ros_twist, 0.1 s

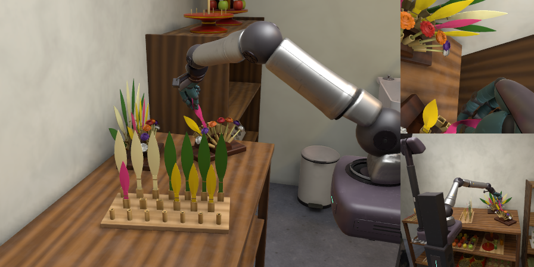R 635 -369 207, -26 -33 -91, 85 -52 -6, 0, tips 17 43 123, 22 55 124, 3 54 121, -10 40 67, -22 39 60. Base. Camera 219 935 619, 27 -89 -35, -96 -29 -1

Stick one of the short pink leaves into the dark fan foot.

twist: {linear: {x: -0.019, y: -0.025, z: -0.063}, angular: {x: 0.00, y: 0.00, z: 0.00}}
gripper: {position: 0.000}
thumb: {thumb_x: 0.000, thumb_y: 0.000, thumb_z: 0.000}
index: {index_x: 0.000, index_y: 0.000, index_z: 0.000}
middle: {middle_x: 0.000, middle_y: 0.000, middle_z: 0.000}
ring: {ring_x: 0.000, ring_y: 0.000, ring_z: 0.000}
little: {little_x: 0.000, little_y: 0.000, little_z: 0.000}
cmd_vel: {linear: {x: 0.000, y: 0.000}, angular: {z: 0.00}}
